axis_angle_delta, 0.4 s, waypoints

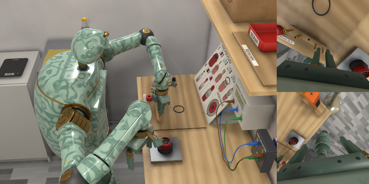R 334 -334 312, 0 0 -100, -50 -87 0, 110. L 411 168 84, -1 0 -100, 44 -90 0, 18. Base. Camera 386 -1090 1216, -6 78 -63, 100 6 -2

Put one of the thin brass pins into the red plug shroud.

right position: 0.0 0.0 0.0
left position: 0.0 -0.1 -1.0; rotation: -0.89 -0.45 -0.06 0.1
base: 0.0 0.0 0.0
